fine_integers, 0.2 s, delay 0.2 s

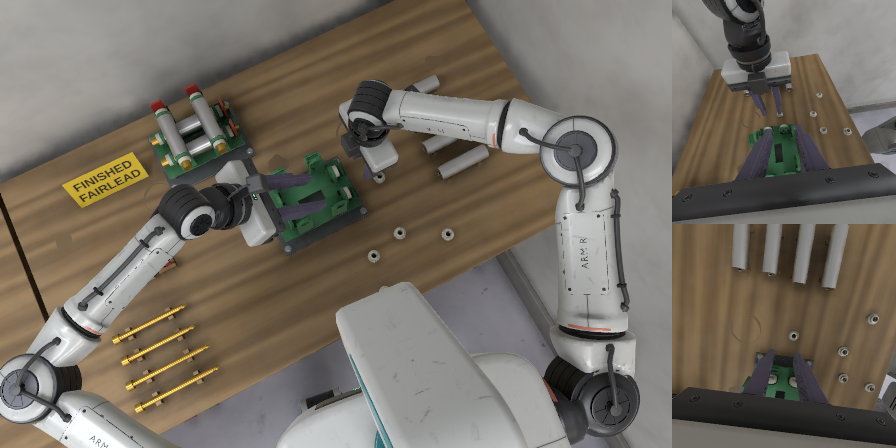R 530 -111 83, 1 0 -100, -99 -15 -1, 36. L 476 11 184, 10 -70 -71, -99 -15 0, 42. Base. Camera 187 57 1128, 23 -7 -97, -32 -95 -1
53044,-11128,8282,-23832,20408,-87,3571,47559,1102,18380,19112,-16424,7842,4239,0,0,0

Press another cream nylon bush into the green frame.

51717,-14485,4620,-23846,20418,-61,3571,47592,1137,18352,19111,-16423,7865,4239,1,7,2
